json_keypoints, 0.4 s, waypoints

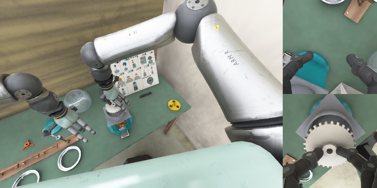R 451 88 235, -1 2 -100, -42 -91 -2, 20, tips 0 -20 144, 23 78 145, 0 18 146, -23 78 145. L 377 280 189, 0 0 -100, 69 72 0, 55, tips 0 38 145, 23 -103 129, 0 -35 146, -23 -102 129. Base. Camera 126 -11 727, 59 -10 -80, -17 -99 0
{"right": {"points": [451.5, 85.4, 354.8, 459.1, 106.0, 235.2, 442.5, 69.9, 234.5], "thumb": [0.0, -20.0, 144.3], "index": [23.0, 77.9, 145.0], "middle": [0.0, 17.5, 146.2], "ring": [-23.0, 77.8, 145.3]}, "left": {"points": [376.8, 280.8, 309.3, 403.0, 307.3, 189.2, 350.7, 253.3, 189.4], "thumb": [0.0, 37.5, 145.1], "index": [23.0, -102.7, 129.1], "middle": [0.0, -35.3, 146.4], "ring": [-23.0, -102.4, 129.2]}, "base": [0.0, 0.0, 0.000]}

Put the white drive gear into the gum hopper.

{"right": {"points": [451.1, 85.6, 345.9, 455.6, 99.6, 226.2, 445.1, 76.7, 225.7], "thumb": [0.0, -10.4, 140.6], "index": [23.0, 78.1, 144.8], "middle": [0.0, 1.8, 140.3], "ring": [-23.0, 77.7, 145.3]}, "left": {"points": [376.7, 280.4, 309.4, 403.0, 307.1, 189.3, 350.6, 252.9, 189.5], "thumb": [0.0, 37.4, 145.1], "index": [23.0, -102.1, 129.5], "middle": [0.0, -35.0, 145.9], "ring": [-23.0, -102.4, 129.3]}, "base": [0.0, -0.1, 0.000]}
